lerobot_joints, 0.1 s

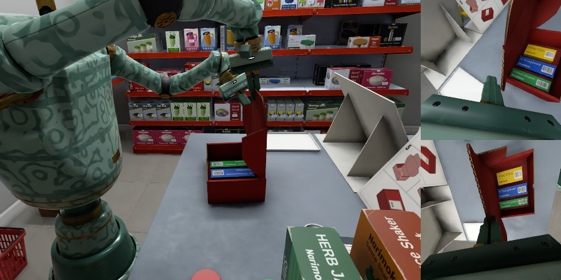R joints 120 -3 -114 61 -93 91 -58, 565 24 1113, 18 0 -98, -98 1 -18, 2. L joints 50 37 -34 103 86 -85 -15, 577 164 1026, 49 -51 -71, -87 -30 -39, 0. Torso joints 350. Base. Camera 428 -683 1301, 1 91 -41, 100 -2 -3
{"right_j1.pos": 120.1, "right_j2.pos": -2.6, "right_j3.pos": -114.0, "right_j4.pos": 61.3, "right_j5.pos": -92.6, "right_j6.pos": 90.7, "right_j7.pos": -58.4, "right_grip.pos": 2, "left_j1.pos": 49.6, "left_j2.pos": 37.3, "left_j3.pos": -33.6, "left_j4.pos": 103.0, "left_j5.pos": 86.2, "left_j6.pos": -85.3, "left_j7.pos": -15.2, "left_grip.pos": 0, "t1.pos": 350.4, "forward.pos": 0.0, "left.pos": 0.0, "turn_left.pos": 0.0}

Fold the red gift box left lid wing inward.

{"right_j1.pos": 120.0, "right_j2.pos": -2.6, "right_j3.pos": -114.1, "right_j4.pos": 61.4, "right_j5.pos": -92.8, "right_j6.pos": 90.3, "right_j7.pos": -58.0, "right_grip.pos": 0, "left_j1.pos": 46.1, "left_j2.pos": 40.8, "left_j3.pos": -33.8, "left_j4.pos": 112.1, "left_j5.pos": 85.0, "left_j6.pos": -85.4, "left_j7.pos": -9.2, "left_grip.pos": 0, "t1.pos": 350.1, "forward.pos": 0.0, "left.pos": -0.1, "turn_left.pos": 0.0}
